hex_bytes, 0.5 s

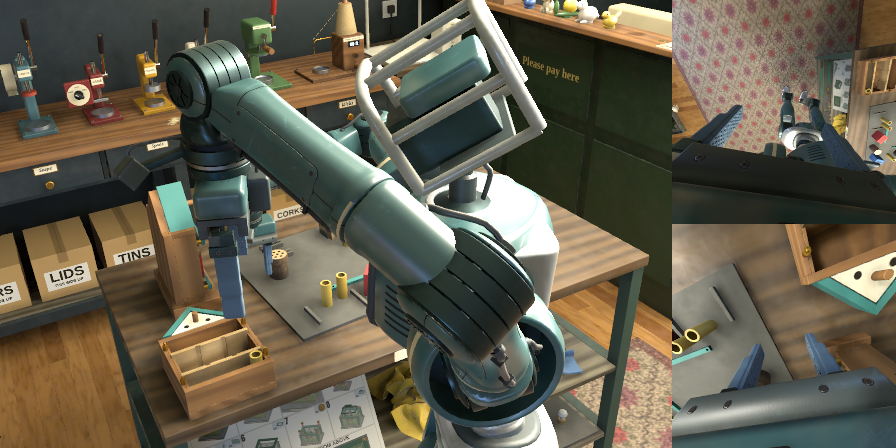R -221 815 1311, -1 100 -1, -93 -1 -36, 59. L -126 399 641, 0 100 0, -9 0 100, 110. Base. Camera 935, -2 48 88, 100 5 0

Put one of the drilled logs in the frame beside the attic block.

3A64C48507F380BB94779800800800800800800000800800800
